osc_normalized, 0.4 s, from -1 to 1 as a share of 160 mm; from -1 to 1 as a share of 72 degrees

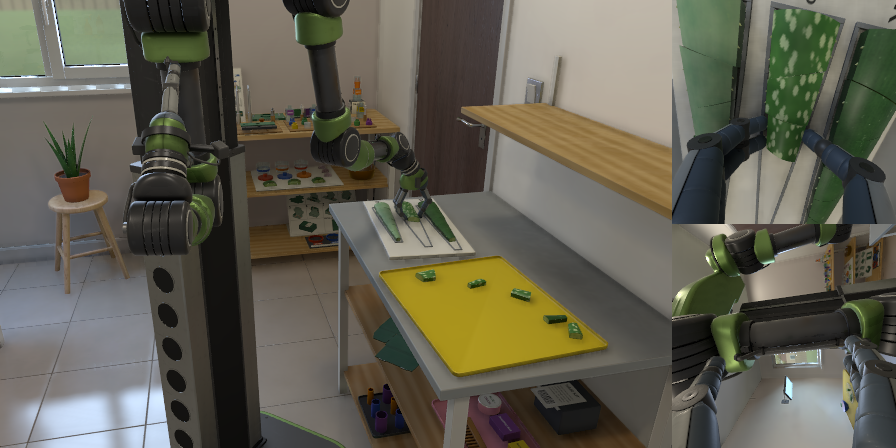R 117 -264 1325, -57 81 14, -12 9 -99, 126, tips 0 -75 146, 12 74 147, -12 74 147. L 148 683 831, -1 0 -100, 74 67 0, 36, tips 0 28 145, 12 -25 146, -12 -26 146. Base. Camera 784 -939 1530, -45 80 -39, 87 49 0

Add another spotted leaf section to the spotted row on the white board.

[0.001, 0.005, 0.001, 0.000, 0.000, 0.000, -1.00, 0.000, 0.000, 0.000, 0.000, 0.000, 0.000, 0.000, 0.000, 0.000, 0.049, -0.079, 0.175, -0.002, -0.005, -0.041, 0.16, 0.000, 0.046, 0.001, 0.000, -0.044, -0.001, 0.000, -0.043, -0.001, 0.000, 0.000, 0.000]
